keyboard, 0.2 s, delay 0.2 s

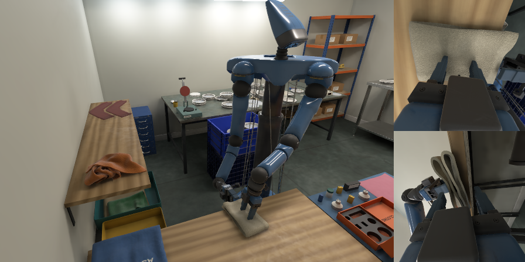R 200 878 891, 34 -14 -93, 5 99 -13, 70. L 236 848 798, -19 98 -7, -35 0 94, 55. Base. Camera 1676, -1 44 90, 100 2 0

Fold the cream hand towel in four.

R> a3 r2 s1 i1 x10
